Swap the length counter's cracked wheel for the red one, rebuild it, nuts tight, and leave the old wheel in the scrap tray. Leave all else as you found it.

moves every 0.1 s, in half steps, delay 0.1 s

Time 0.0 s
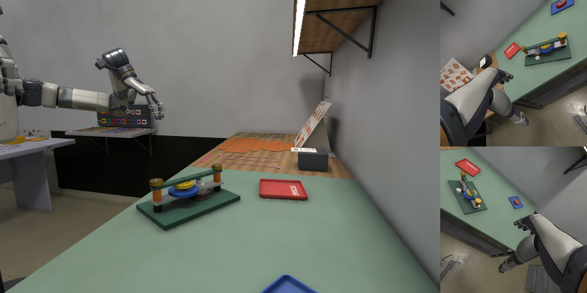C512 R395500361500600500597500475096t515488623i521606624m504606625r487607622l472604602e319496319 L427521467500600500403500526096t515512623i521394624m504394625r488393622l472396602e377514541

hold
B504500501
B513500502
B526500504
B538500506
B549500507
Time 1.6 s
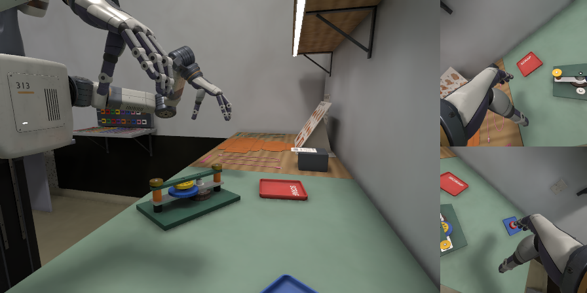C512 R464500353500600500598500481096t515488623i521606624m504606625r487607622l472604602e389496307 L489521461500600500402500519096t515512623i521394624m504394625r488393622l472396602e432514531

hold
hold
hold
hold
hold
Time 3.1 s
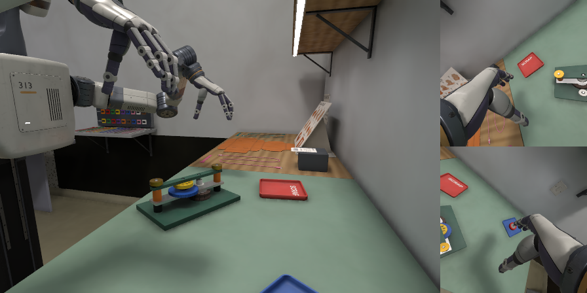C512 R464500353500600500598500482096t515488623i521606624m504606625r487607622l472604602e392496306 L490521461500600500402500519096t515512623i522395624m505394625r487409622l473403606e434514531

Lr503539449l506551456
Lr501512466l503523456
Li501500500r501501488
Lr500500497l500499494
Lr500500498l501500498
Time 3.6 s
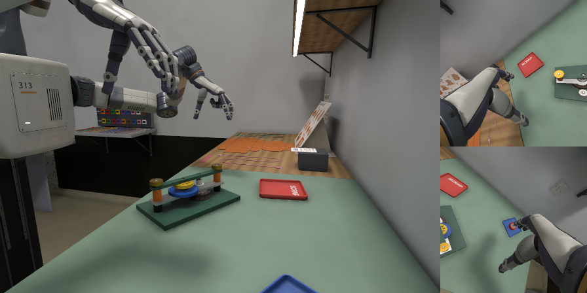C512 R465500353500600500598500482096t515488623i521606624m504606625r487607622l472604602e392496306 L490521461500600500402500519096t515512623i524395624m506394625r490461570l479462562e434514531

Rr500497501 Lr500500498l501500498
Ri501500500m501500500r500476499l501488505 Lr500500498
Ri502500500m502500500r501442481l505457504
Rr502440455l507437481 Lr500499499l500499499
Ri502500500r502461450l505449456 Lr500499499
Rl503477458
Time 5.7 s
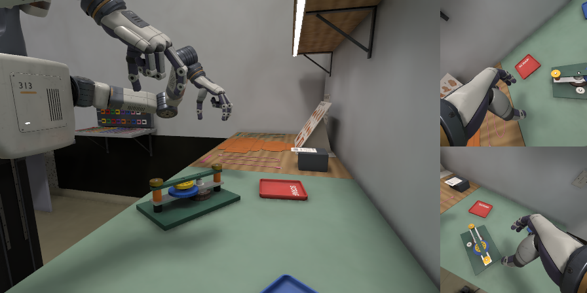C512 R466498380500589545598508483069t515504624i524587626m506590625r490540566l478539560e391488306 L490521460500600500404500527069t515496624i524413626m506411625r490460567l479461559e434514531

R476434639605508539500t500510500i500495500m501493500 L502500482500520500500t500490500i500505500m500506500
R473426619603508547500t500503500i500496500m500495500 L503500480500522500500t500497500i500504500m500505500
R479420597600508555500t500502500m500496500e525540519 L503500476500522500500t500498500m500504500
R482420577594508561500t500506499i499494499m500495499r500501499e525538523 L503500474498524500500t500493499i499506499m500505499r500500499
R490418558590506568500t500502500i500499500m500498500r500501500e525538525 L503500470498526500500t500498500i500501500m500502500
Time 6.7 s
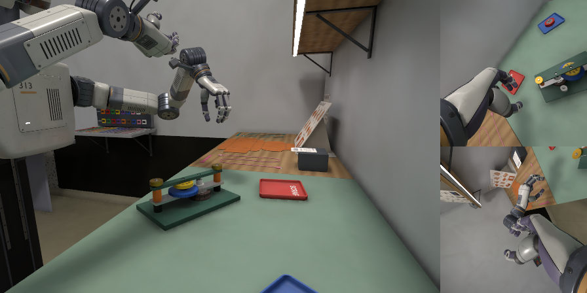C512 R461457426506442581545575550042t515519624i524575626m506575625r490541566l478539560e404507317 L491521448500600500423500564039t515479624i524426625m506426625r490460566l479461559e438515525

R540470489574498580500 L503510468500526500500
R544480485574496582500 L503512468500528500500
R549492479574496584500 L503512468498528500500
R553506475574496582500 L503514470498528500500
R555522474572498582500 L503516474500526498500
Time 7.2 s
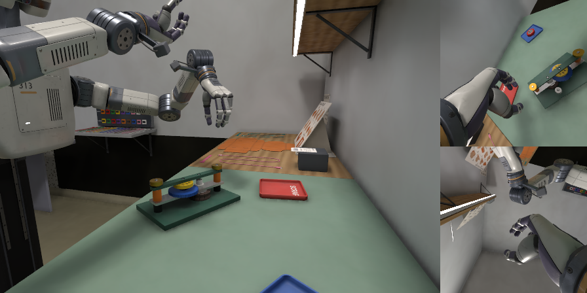C512 R473449421557425535498541591042t515518624i524575626m506575625r490541566l478539560e404500317 L492524439500600500441500581042t515481624i524425625m506425625r490460566l479461560e440517518

R555536474572498582500e508488510 L505518474500526498500
R553550475574502580500e512512512 L505522474500528500500
R549564475574504582500 L503524476500528500500
R543578477574506582500 L501526478500528500500
R537588477574510580500 L502528482500526500500
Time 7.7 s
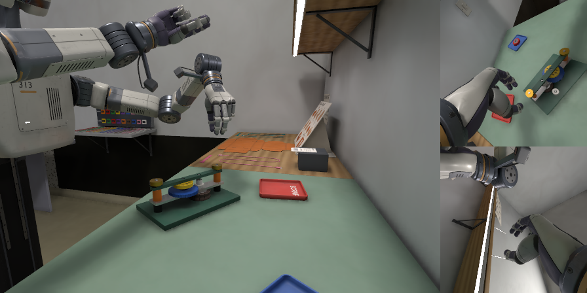C512 R490463412598480497496464593042t515518624i524575626m506575625r490541566l478539560e407498319 L493529432500600500465500594042t515481624i524425625m506425625r490460566l479461560e442519512

R527600479576516578500e517542520 L502528482500528500500
R519610479576522578500e517544524 L504530486500528500500
R505618482574528578500e517548528 L502530488500528500500
R495622480570536578500e517552532 L502530490500526500500
R477628481566542574500e513556530 L500532492500526500500
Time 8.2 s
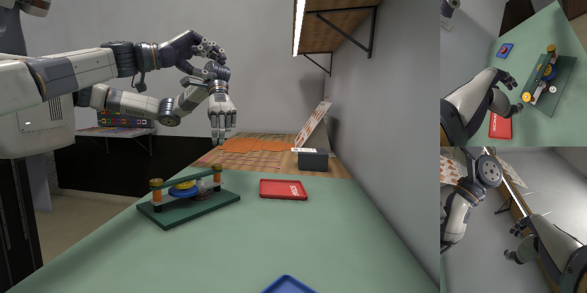C512 R495489407588546491543428555042t515518624i524575626m506575625r490541566l478539560e410507324 L494536429500600500486500599042t515481624i524425625m506425625r490460566l479461560e443521507

R463632477564550574500e511558534 L500528494500526500500
R445630474556560570500e509556534 L502526496500524500500
R429628472548568569500e509548536 L500524496500522500500
R411620466538578567500e509542536 L500520498500520500500
R397608461526582563500e509518524 L500518500500520500500
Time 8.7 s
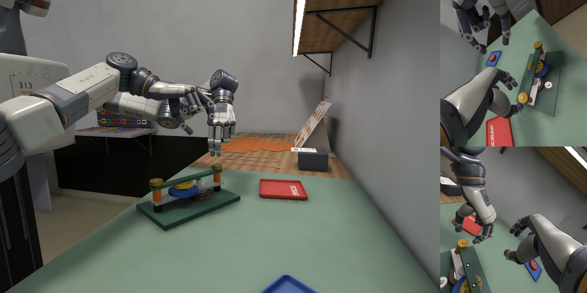C512 R479528401534594501592467481042t515518624i524575626m506575625r490541566l478539560e412524333 L494544427500600500510500599042t515481624i524425625m506425625r490460566l479461560e444523502

R399584463513576552500e512446492 L500516500500520500500
R417556464501562538500e513386472 L500512498500518500500
R451536471497538522500e509394480 L500508500500516500500
R480532487e502442488 L500508500500514500500
R498524496e500472496 L500508500500510500500
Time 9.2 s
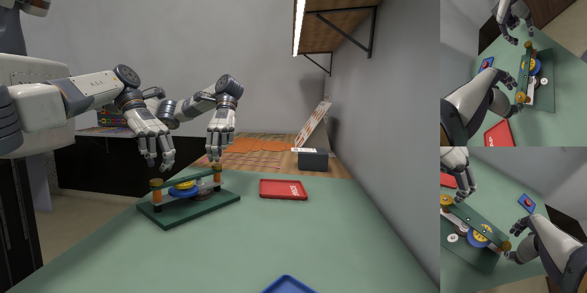C512 R458545393502600500576499435042t515518624i524575626m506575625r490541566l478539560e414510331 L494547427500600500525500597042t515481624i524425625m506425625r490460566l479461560e444523499

R502512498500500502500e500482498 L500506500
R502504498e500486498 L500504500
hold
hold
hold
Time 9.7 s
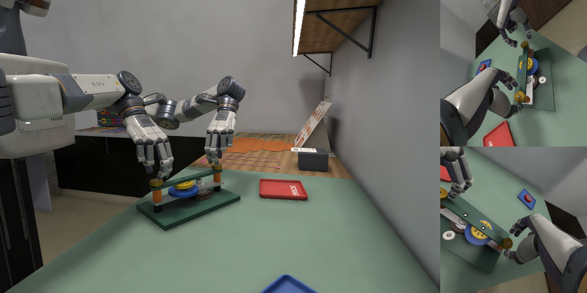C512 R458548392500600500575500434042t515518624i524575626m506575625r490541566l478539560e414505330 L494548427500600500529500596042t515481624i524425625m506425625r490460566l479461560e445523498

hold
R500512502e500492498 L500512500
R500524500t500505500i500495500m500495500e500482498 L500524500t500496500i500505500m500504500
R500526500e500482498 L500528500
R500522500t500505500i500494500m500495500e500490500 L500522500t500496500m500504500
R500512500t500504500i500494500m500495500 L500512500t500497500i500505500m500504500
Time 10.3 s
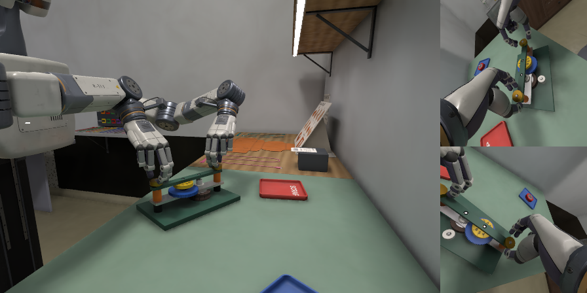C512 R458552392500600500575500434035t515522624i524572626m506571625r490541566l478539560e414503330 L494552427500600500529500596036t515479624i524428625m506427625r490460566l479461560e444524498

Rt500504500i500494500m500495500 Lt500497500m501504500
Rt500504500i500494500m500495500 L500502500t500497500i500505500m501504500
Rt499500500m500499500 Lt500497500i500505500m500504500
Rt500508498i499496498m500496498r500500499 Lt500497500i500499500m500499500
R500500502500488500500t501517495i499492497m500492496r500500497l501501498 L500500502500488500500i500502500m500501500
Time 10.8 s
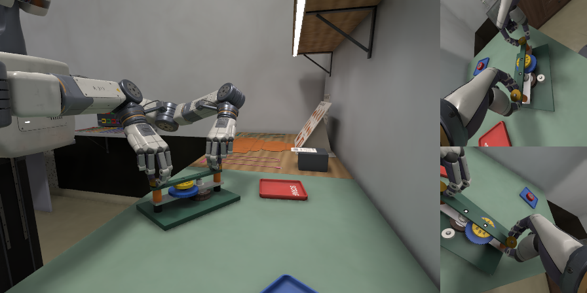C512 R458553392500600500575500434027t515525625i524565626m506567626r490541566l478539560e414502330 L494553427500600500529500596027t516475624i524433626m507432625r490460566l479461560e444525498

R498500502500466500500t502524492i498489496m499489495 L500500502500464500500t500489497i499506498m500505498r500500498l500500498
R498500500500448500500t502522493r500500497l501501497 L498500500500448500500t501481495i498512497m499510497r500500497l501500497
R500498500500440500500i498488496r500500497 L498500498500442500500t502480494i498512496m499510496
R500498500500428500500m500489496r500500497l500500498e456488445 L500500498500430500500t503486497i499510498m500508498r500500497l501499497
R498500500500410500500r500500497l500500498 L500500498500410500500t504486497i499509498m500507498r500500497e479528539
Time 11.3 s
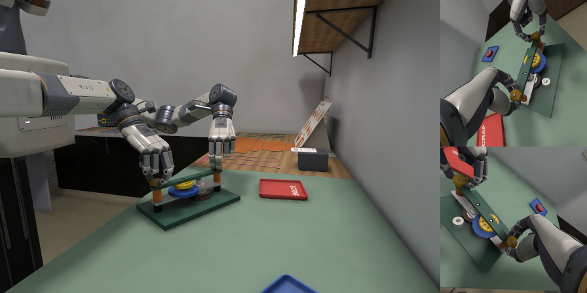C512 R458554393499600500592501460024t516527624i523565625m505566625r490541563l479540556e410502323 L494554427500600500498500600024t513472624i524434625m506434625r490460564l479461557e441528505

R498498498500414498500 L500498498498412500500t504486496m500506498l500500498e481532525
R500498498502450498500t501522493i499489497r500500497l500501498 L500500498498448500500t504483495i498510497m500507497r500500497l500500498
L500500500t505481494i498511497m500508497l500500498
Rt500522493r500501497l500501498 Lt505478493i498512496m500509497r500499497l500499498
Lt504484496i498509497m500506498r500499497l500499498
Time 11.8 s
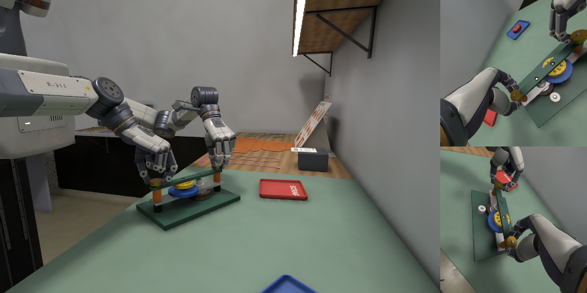C512 R458553393500600500599500511024t516527624i524565625m506566625r490541559l479541553e400500313 L494553427500600500448500586024t514473624i524435626m506434625r490460560l479460554e438534510

R500498500500496500500t500519494i499490497m500492497l500501498 L498500498500496500500t504486496l500499498
R500500500500466500500t499514496i499493498m500494498r499501499 L498500498500468500500t504487497i498508498r500499498
R498500500500432500500t499513496e469484473 L500500498502432500500t504488497i499508498m500505499l500499499e498502502
R498500498500414500500r499501499 L500500498502414500500t504486496m500506498r499498499e500510482
R498500498500412500500t501515496m500493498r500501499 L500500498500412500500t504484496i499510497
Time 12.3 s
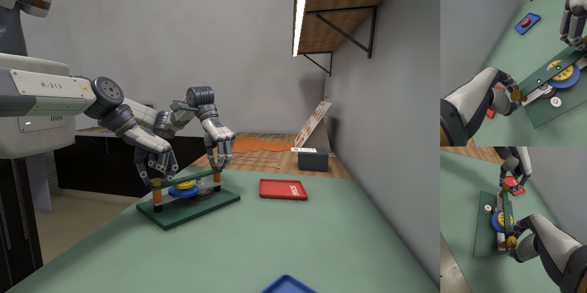C512 R458554393500600500594500533024t515526624i524565625m506566625r490542556l478542551e397499310 L494553427500600500431500572024t515473624i524434626m506434625r490459556l478459551e438534510

R500500498500416500500t501517496i499491498m500492498 L500500498500414500500t504483495m499507497
R500500498502418500500m500492497 L500500498500416500500i498510497
R500500498502416500500e512534510 L500500498500416500500
R500500498500414500500e523564521 L500500498500414500500m500506498
R500500498500418500500e531570531 L502500498502418500500
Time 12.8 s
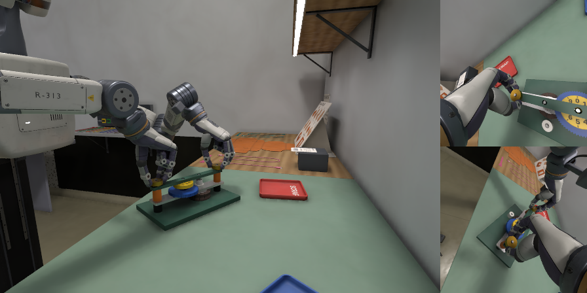C512 R458553392500600500540500592024t515527624i524565626m506566625r490543556l478542551e396504309 L494553426500600499400500499024t515473624i524434625m505435625r490457556l478458551e439537496

R500500498500424500500 L502500498502424500500
R500500498500430500500 L500500496502430500500e521462449
R502500500500440500500t500511497i499494498m500495498 L502500496500440500500t502489498i499506499m500504499e533418479
R502498500500464500500t500503500i500499500m500499500 L502498500502462500500t501498500i500502500m500501500e528426495
R500498500500500500500t500499500i500502500m500502500 L502498500500500502500t501502500i500499500m500499500
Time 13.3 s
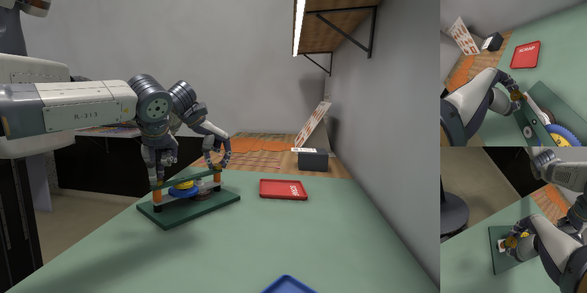C512 R458553392500600500485500599024t515526624i524565626m506566625r490543556l478542551e403510317 L494553426501600500416500445024t514473624i524434626m506434625r490457556l478458551e443529486

R500500500498554500500t500497500i500504500m500504500 L500498500500552502500t501503500i500496500m500497500
R500500500498592500500t500494500i500508500m500506500r500500501l500500501 L498500500500592500500t502505500i500493500m500495500r500500501l500500501
R498500502500602498500m500505500r500500503l501498503 L496500502500602500500t501505500i500494500m500495500r500500503l501502503e489496596
R498498502502596498500t500497500i499504500r500499504l501497504 L498500502500598500500t500503500m501496500r500501503l501503504
R498500502502592500500r500498507l500499503 L500500502500592500500t500501500r500502506l500501504
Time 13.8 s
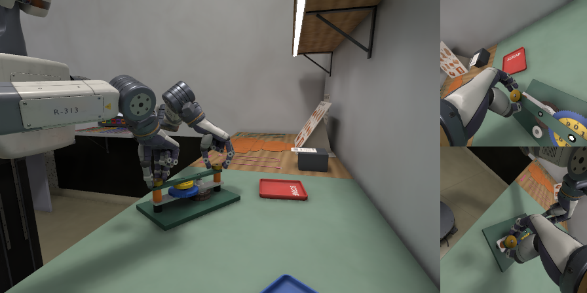C512 R458553392500600499530501596037t515521625i524572626m506572625r490542557l478541552e397508310 L494553426500600500401500487035t515478624i524428626m506429625r490458557l478459552e443525500

R500500502502590500500t500501500r500499504l500500502e490494492 L500502502500590500500r500501504l500500502
R500502502500590500500r500501504l500500502 L500500500498590502500r500500504l500500502
R502500502500594500500r500500502 L500500502498594502500r500500502e491484542
R502500502500600500500r500500502l500500502 L500500502498598500500r500500502l501500502
R504500502500604500500 L502500504498602500500r500500502
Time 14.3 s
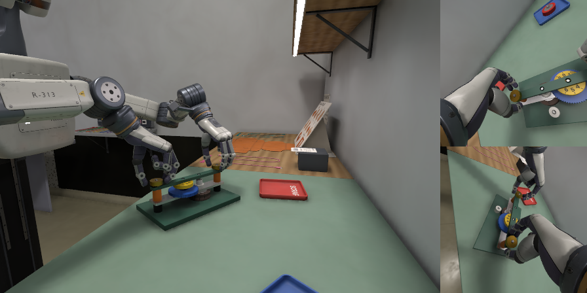C512 R457553392500600500589501546038t515521625i523573626m506573625r490542564l478539556e395507309 L494553426500600501422499563038t515480624i524427626m507427625r490459563l478460557e440523514

R504500500500606500500r500499501l501500502 L502500502498604500500r500500502l501500502
R504502500500606500500t500506500i500494500m500495500r500499501l501499502e568508574 L502500502498606500500t500496500i500506500m500505500r500501502l500501502
R502502500500610500500r500499501e570494582 L502502502500610500500
R502500500498600502500t500506500i500494500m500495500l500500501e564470580 L502500500500600500500t500496500i500506500m500505500
R500500500498562502500t500505500i500494500m500495500 L500498498498562500500t500496500i500507499m500505500
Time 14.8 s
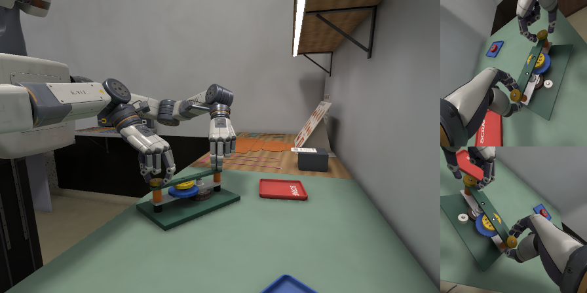C512 R458553393500600501590500457030t515525625i523569626m506570625r490540566l479539559e409508323 L494554427500600500502500600031t515477624i524431626m507430625r490460566l478461559e443521508

Rt500500499i500494500m500495500 Li500507499m500505500
Ri500494500m500500499 Lt500501500i500502500m500502500
R498500500498500500500t500507499i500497499m500498499 Lt500496499i499504499m500502499r500500499
Rt500515497i499495498m500495498r500501498l500500498 Lt501488497i499506498m500505497r500500497l501499498
Rt501518496i499494497m500493498r500500497l501500497 Lt501482495i498509497m499507496
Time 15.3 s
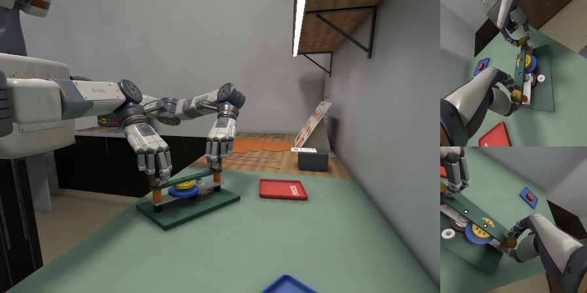C512 R458553392501600500575500434026t516525624i524564626m506567625r490540566l479539560e414505330 L494553426500600499529501596027t515476624i524434626m506434626r490460566l478461560e445520501

R500500500500468502500t500514497m500494498e485476476 L500500502502468500500r500500497l501499497
R500500500500424502500r500500497l501501497 L500500500502424500500i498510497m500508497r500500497
R498500498500398500500t501514496i499493498m500493498r500500497e440474422 L498500500500398498500t502485496r500500497l501500498
R498500498500394500500t501516495i499492498l500500498 L498500500500394498500t503485496i499511497r500500497l500500498
R498500498500396500500t501518495i498491498m500492497r500500497l500500498 L500500500498396500500m500508498r500500497l500500498
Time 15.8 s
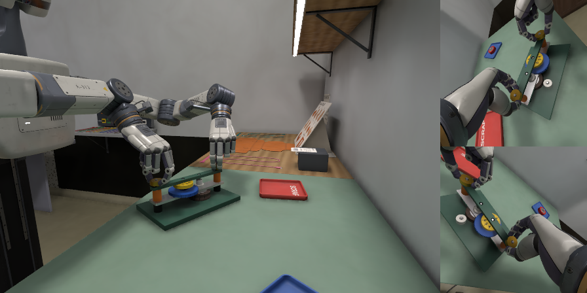C512 R458553393499600500595500470023t516527625i524564625m506567625r490540562l479540555e408501321 L494554427500600501487499599024t514473624i524435625m506434624r490460562l479460556e442521511

R498500498502398500500l500500498 L500500500498398500500e492504516
R498500498502400500500r500501497l500501498 L500500498500400500500t504485496r500499497l500499498
R500500498502404500500l500501498 L500500498500406500500
R500500498502410498500 L500500498500410500500
R502500498502414498500i499490497m499491497r499501498l500501499 L500500498500412500500t505484496r500499499l500499498
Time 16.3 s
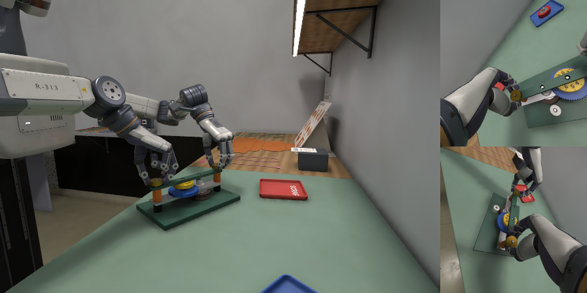C512 R457553392499600499584501554023t516528624i524565626m506567625r490541558l479541552e395500308 L494553426500600500416500554024t514473624i525435625m506435625r490459558l478459553e441522514

R502500498502416500500 L500500498502414500500
R502500498502414500500e518530515 L500500498502416500500
R502500498502408500500t500517495i498491497r500502499e531548529 L500500498502410500500r500499499
R502500498500398500500 L500500498502398500500
R502500498500402500500t500511497i499494498m500495498r500501500 L500500498502402500500t502490498i498506499m500504499
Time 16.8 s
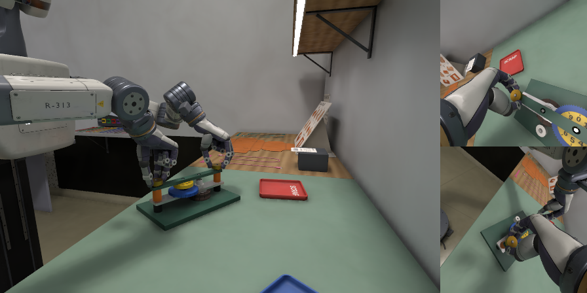C512 R457553392500600500523500597023t516528625i524564626m506566625r490542556l478542551e397506310 L494553427500600499402500481024t515474624i525435625m506435625r490458557l478458551e444524500

R502498500500440500500t500502500i500499500m500499500r500499500 L500498496502440500500t500498500i500501500m500501500r500500501
R502498500500496502500t500498500i500501500m500502500 L500498498502496502500t500501500i500498500m500498500r500501501e502494492
R500500500500558500500t499496500i500503500m500504500 L498498498500558502500t501503500i501496500m500496500e499490554
R500500500500594500500t499493500i500508500m500507500r500499501l500499501 L498500498500594500500t501505500i500492500m500494500r500501501l500501501
R498500502500600500500t499494500i500508500m500507500r500499502l500498504 L496500500500600500500t501506500m500494500r500502503
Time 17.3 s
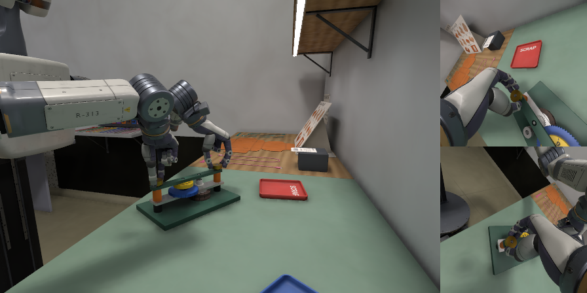C512 R458553392500600500496500600027t517525625i524567626m506568625r490542556l478542551e401509315 L495553426500600500411500454028t514476624i525433626m506432625r490459557l478458551e445524492

R498498504500592500500t499497500m501503500r500499506l500499503 L498500500500594500500t500502500i499496500m500496500r500501506l501502505
R500500502500590500500i500501500l501498503 L500500502500592500500l501501504e484496572
R500500502502588500500l501499504e490494492 L500502502500588500500t500499500r500500503l501502504
R500500502502588500500m500499500r500500502l501499504 L498500500500588500500r500500502l500501504
R502500500500592500500r500500502l500501503 L498502500498592502500r500500502l500500504e489488540
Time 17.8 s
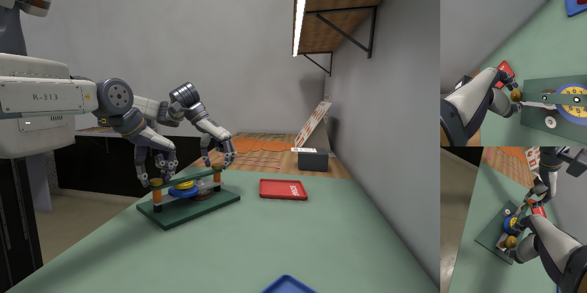C512 R457553392500600500571501571038t515520625i524574626m507574625r490541562l478539556e394504307 L494553426500600501406500535038t515479624i524427626m506427625r490460563l479461556e442523511

R504502500500598500500r500500502l500500502 L500502502498598502500
R504500502500598500500r500500502 L502500504498598500500r500500502
R502502502500598500500r500500502 L502500502498598500500
R502500500498602500500t500506500i500493500m500495500e566502566 L502500500498600500500t500495500i500507500m500505500
R502502500498606500500 L502500500500606500500
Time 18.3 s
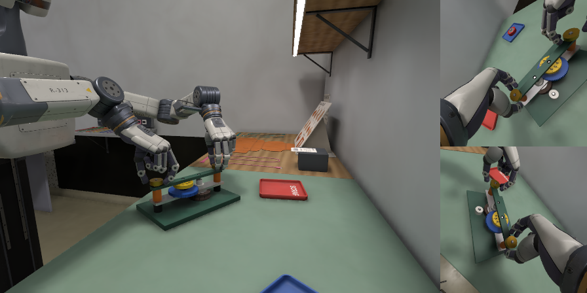C512 R458553393500600501600500496038t515520625i524573626m506573625r490541565l478539559e402507315 L494553427500600501463499593038t515479624i524427626m506427625r490460566l478461560e441521515

R502500500498604500500t500506500i499493500m500495500e566486584 L502500500500604500500i500507499m500505500
R500502502498570502500t500506500i499493500m500495500 L500500500498570500500t500496500i500507499m500505500
Rt500500499i500493500m500499500 L498500500498530500500i500502500m500505500
Rt500502499i500498499 Lt500501500m500501500
R498500500500500500500t500509498i499496499m500497499 Lt500494499i499504499m500503499r500500499l500500499
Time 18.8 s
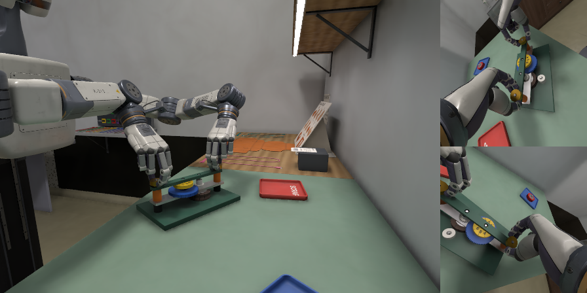C512 R458553393500600500575500434025t515526625i524564626m506567626r490541566l478539559e414505330 L494553426500600499529501596026t515475624i525434626m506433626r490460566l479461560e445519502

Rt501516496i498493497m500493497r500500497l501501498 Lt501487497i498507498m500506497r500500497l500500497
Rt501514497m500494498 Lt502482495i498509497m500508496l501500497
R500500500500476502500m500494498r500500497l501501497e490478482 L500500502502476500500t502484495r500500497
R498500500500434502500i499492498r500500497e467466451 L500500500502434500500t502483495i499510497m500510497r500500497l501499498
R498498498500404500500t501514496l500500498 L500498500500402498500t502484496l501500498
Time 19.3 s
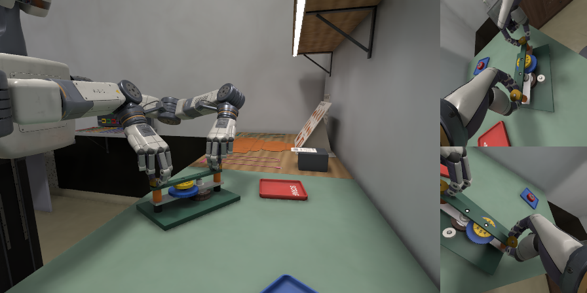C512 R458554393500600500579500438023t516528624i523564625m507567625r490541563l479540557e414504329 L494554427499600500524500597024t515473624i524435625m506433625r491460563l479461557e445519503

R498498498500396498500t500515496i499492498m499494498r500500497l500500498 L500498500500394498500r500500497l500500498
R498500498500398498500t500516495i499490497m499493497l500500498e434494430 L500500498500398500500r500500497l500500498
R498500498500400500500t500518495m500492497r500501497l500501498 L500500498498400500500
R498500498500400500500l500501498 L500500500498400498500r499499498l500499498
R500500498502402500500r500501497l500501498 L500500500500404498500
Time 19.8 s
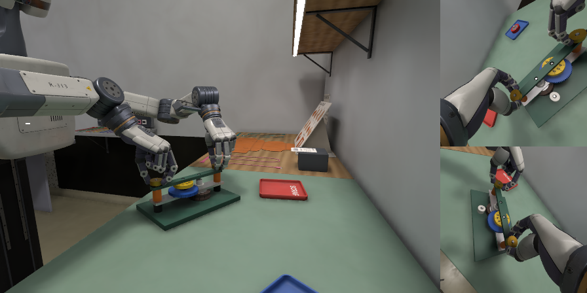C512 R458554393500600499598501519022t516528624i524564626m506566625r490541559l479540554e399500312 L494553426499600500442499582024t514473624i525435625m507434625r491460559l479460554e440520516

R500498498502408500500t500517495i498490497l500501498 L500500498502408500500
R500498498502414500500 L500500498500412500500t503484495r500499499l500499498
R500500498502416500500r499501499 L500500500500416500500
R502498498502414500500 L500500500500416500500
R502498498502412500500e527548525 L500500498502412500500r500499499
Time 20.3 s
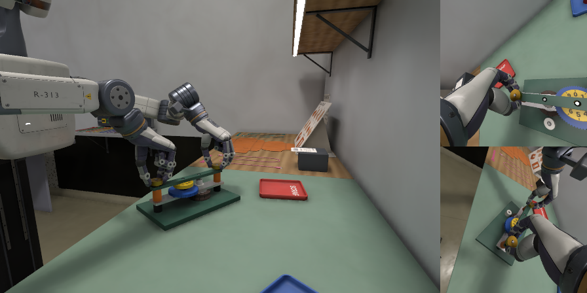C512 R457553392500600499556501583022t516528624i524564626m507567625r490542556l478542551e394501308 L494553426500600499401500516024t515473624i525435625m507434625r490459557l478459551e443521508

R502500498500402500500 L502500498502400500500
R502500498500396500500t500513497i499492498m499494498 L500500498500396502500t502487497i498507498m499507497e511494404
R502498500502426500500t500504499i499497499m500498499 L500498498500428500500t501495499i499502499m500502499e510480436
R502498500502478500500t500499500i500501500m500501500 L500496498500480500500t500501500i500499500m500499500r500501501
R500498500498542500500t499497500i500503500m500504500 L500498500500542500500t501503500i501497500m501497500e503476542
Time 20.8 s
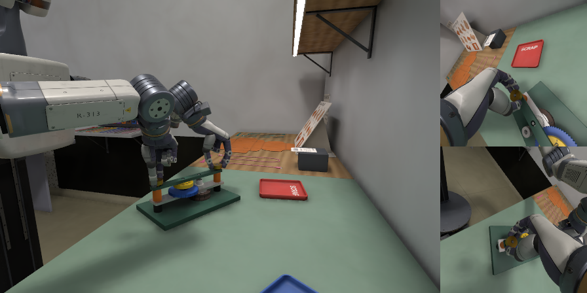C512 R458553392500600500481500598023t517527625i525564626m506567625r490542556l478542551e404509317 L495553426500600500419500442025t514474624i524435625m506434625r490458556l478458551e446520489

R500498502498588502500t499495500i500505500m500505500 L498498500500588502500t501505500i501495500m500495500
R498498502500600500500t499494500i499509499m500507500r500500503l501498502 L496498500500602500500t501506500i500493500m500494500r500501504l500501504
R498500502502594500500i499508499m500504500r500499504l500499503 L496500500500596500500t500503500i499495500m500496500l500501503
R500500502502590500500t499498500i499504500m500501500r500498507l501498506 L500502500500592500500r500500507l501502505
R500502502500588500500i500499500r500500504 L500502502500590500500r500500505l500500503
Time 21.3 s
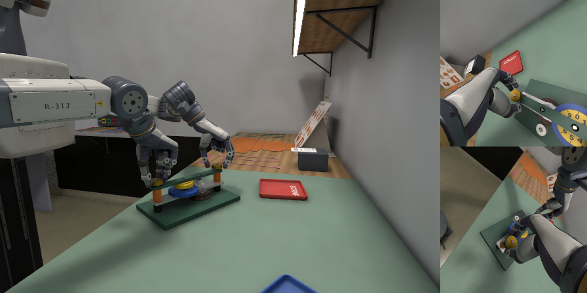C512 R457553392500600499541500591038t516521625i524573625m507574625r490542558l478540553e395506309 L494553426500600500400500499038t515480624i525428625m507427626r490460560l478459554e444518505

R500500502500588500500i500498500r500500504l500500503e500498500 L500502502498590500500r500499503l500500503
R502500502500592500500r500500502l500500502 L500500502498592500500r500500502l500500503
R502500502500596500500r500500502 L500500502498596502500l500500502
R504500502500600500500r500500502 L500500502498598502500
R504502500500600500500l501500501 L502500502498598500500l500501501
